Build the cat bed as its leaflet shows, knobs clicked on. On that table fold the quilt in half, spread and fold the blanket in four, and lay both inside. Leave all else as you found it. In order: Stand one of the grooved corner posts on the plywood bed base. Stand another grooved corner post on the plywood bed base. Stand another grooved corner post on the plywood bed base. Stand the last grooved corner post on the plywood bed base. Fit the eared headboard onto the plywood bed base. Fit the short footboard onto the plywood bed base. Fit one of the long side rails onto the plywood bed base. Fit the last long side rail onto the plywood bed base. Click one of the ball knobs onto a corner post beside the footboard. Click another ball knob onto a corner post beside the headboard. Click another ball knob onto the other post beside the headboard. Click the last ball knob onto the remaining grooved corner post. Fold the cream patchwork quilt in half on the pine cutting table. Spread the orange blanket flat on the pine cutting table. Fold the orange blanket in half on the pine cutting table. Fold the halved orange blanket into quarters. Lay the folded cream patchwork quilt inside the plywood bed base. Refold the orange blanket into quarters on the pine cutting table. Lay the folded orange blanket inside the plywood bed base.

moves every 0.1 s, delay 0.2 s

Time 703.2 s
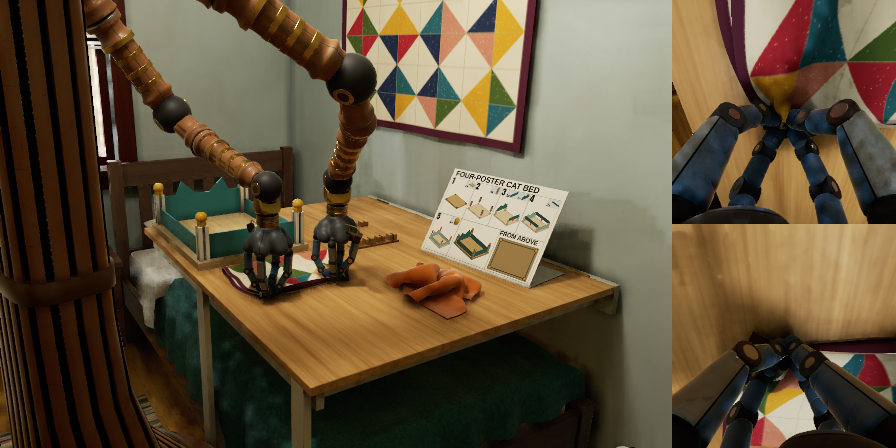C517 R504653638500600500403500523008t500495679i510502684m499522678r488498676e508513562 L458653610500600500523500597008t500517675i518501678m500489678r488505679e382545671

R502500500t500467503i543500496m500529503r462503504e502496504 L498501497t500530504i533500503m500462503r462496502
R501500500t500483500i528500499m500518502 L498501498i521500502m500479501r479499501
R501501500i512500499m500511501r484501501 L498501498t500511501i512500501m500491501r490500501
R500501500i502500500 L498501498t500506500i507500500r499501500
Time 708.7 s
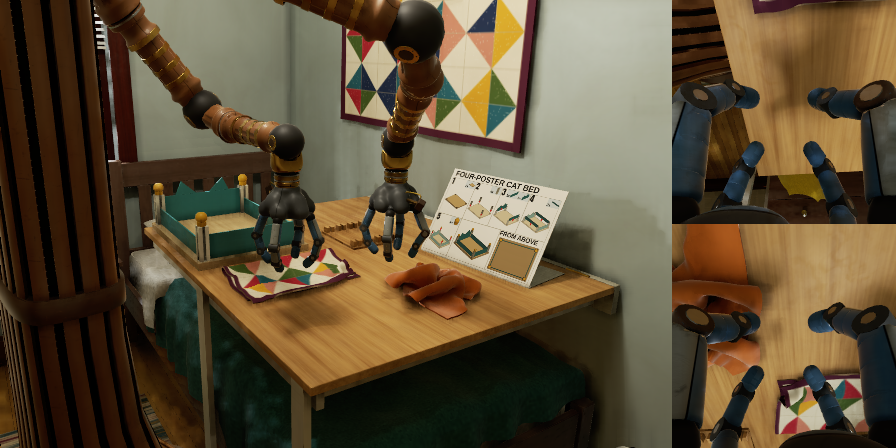C517 R544621595500600499405501532077t500452679i549500679m500549679r451500679e538490507 L477618570500600499532501595078t500548679i549500679m500451679r452500679e415539648

B495449479
B495452481
B496457483
B497463484
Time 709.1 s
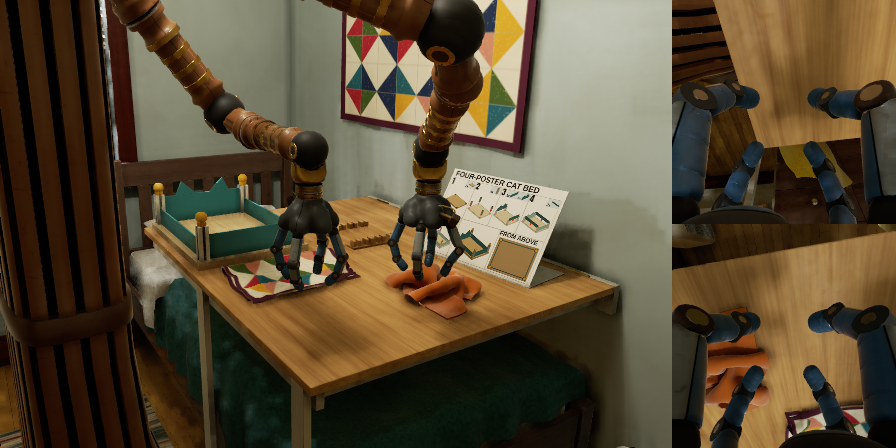C517 R559621564500600499408501538077t500452679i549500679m500549679r451500679e546490478 L490618543500600500538501593078t500548679i549500679m500451679r452500679e433539626

B497469487
B497477491
B498485494
B500493497
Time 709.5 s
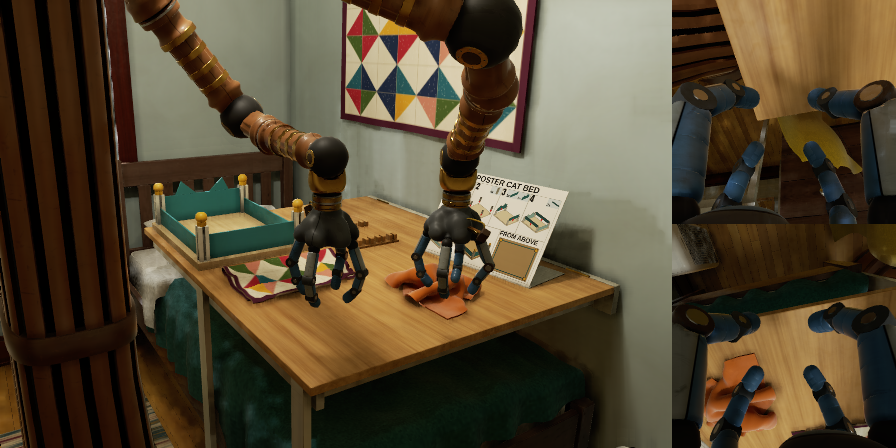C517 R568621543500600499409500542077t500452679i549500679m500549679r451500679e551490460 L498618525500600500542500591078t500548679i549500679m500451679r452500679e443539613

hold
hold
hold
hold
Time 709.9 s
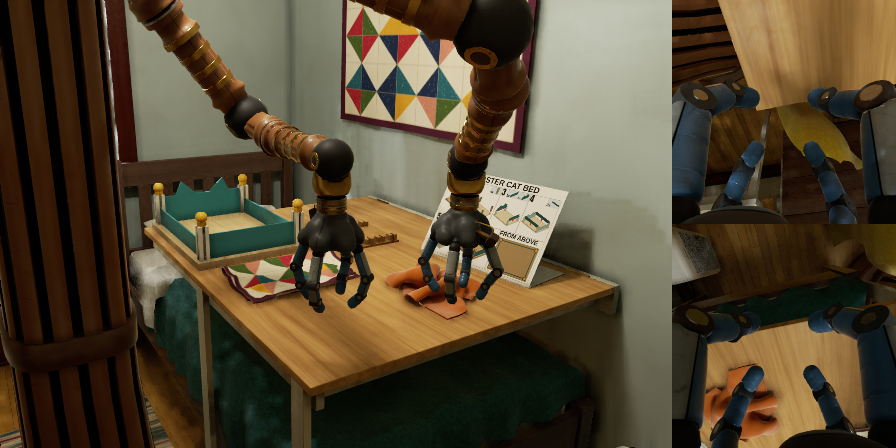C517 R569621539500600499410500543077t500452679i549500679m500549679r451500679e552490457 L499618522500600500542500591078t500548679i549500679m500451679r452500679e445539611

hold
R498499501t500505500i496500501m500495500r504500501 L500499506500499500500t500495500i494500500m500505500r504500500
R498498506500499500500t500506500 L501497516
R497496510i495500500m500494500r505500500 L501496526500498500500t500495500i494500500m500505500r505500500
